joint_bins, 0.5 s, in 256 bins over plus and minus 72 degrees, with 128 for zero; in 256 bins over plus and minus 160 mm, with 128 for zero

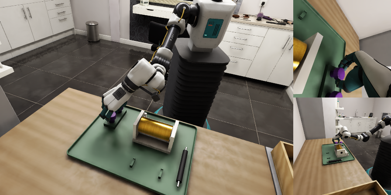R joints 49 21 68 -20 -87 20, 578 -520 60, -26 -28 -92, 74 -67 0, 30, tips 15 24 124, 24 69 125, 6 69 125, -10 40 64, -21 39 58. Torso joints 240. Base. Camera 1081 -430 538, -79 7 -61, 3 100 7

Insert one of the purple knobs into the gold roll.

131 135 138 147 119 127 40 129 130 128 128 126 127 128 126 128 128 128 124 128 129 125 128 128 128 128
